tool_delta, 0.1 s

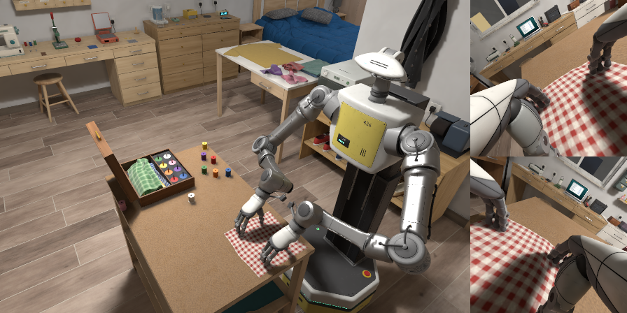R 97 1039 897, 3 99 -10, -83 -3 -55, 98, tips 9 -8 133, 24 107 135, 7 106 135, -12 103 132. L 181 1039 771, -8 99 7, 83 3 55, 95, tips 9 7 133, 24 -106 136, 7 -104 135, -11 -101 132. Base. Camera 1054, 1 59 81, 100 -2 0

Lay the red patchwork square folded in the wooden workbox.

R500501503500500500474t501525502i500488502m500494500r500499500 L500499504501500500475t501475502i500511502m500505501r500500500 B500500500
